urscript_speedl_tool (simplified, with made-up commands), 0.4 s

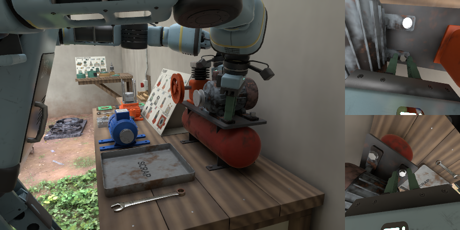R 160 186 691, -5 98 17, -41 13 -90, 25. L 182 185 880, 5 99 -16, -17 17 97, 25. Base. Camera 378, -1 26 97, 100 2 0

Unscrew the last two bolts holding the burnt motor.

right: speedl(in_tool([0.000, 0.000, 0.000, -0.01, 0.00, 0.00]), a=5)
right: rq_move(254)
left: speedl(in_tool([0.000, 0.002, 0.000, 0.00, 0.01, 0.01]), a=5)
left: rq_move(255)
set_base([0.000, 0.000, 0.000])
